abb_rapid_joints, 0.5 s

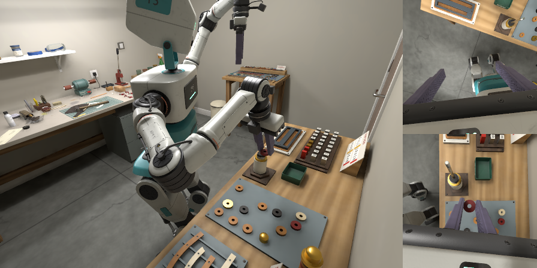R joints 80 57 -57 113 -85 92 0, 458 -204 195, 21 30 -93, 82 -57 0, 29. L joints 160 29 -116 87 147 -107 52, 337 160 439, 0 0 -100, 0 -100 0, 128. Torso joints 336. Base. Camera 389 -832 604, -22 85 -49, 97 22 -5
T_ROB_R: MoveAbsJ [79.8,57.5,-57.5,112.9,-85.5,92.4,-0.3], vmax, fine, tool0;
T_ROB_R: g_MoveTo 28.6;
T_ROB_L: MoveAbsJ [159.6,29.1,-116.3,86.7,147.3,-107.4,52.3], vmax, fine, tool0;
T_ROB_L: g_MoveTo 128.0;
Set_torso [336.4];
Set_base [0.0,0.0,0.0];

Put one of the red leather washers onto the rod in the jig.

T_ROB_R: MoveAbsJ [87.7,40.8,-58.7,108.3,-85.3,97.0,8.5], vmax, fine, tool0;
T_ROB_R: g_MoveTo 18.6;
Set_base [-0.1,0.0,0.0];
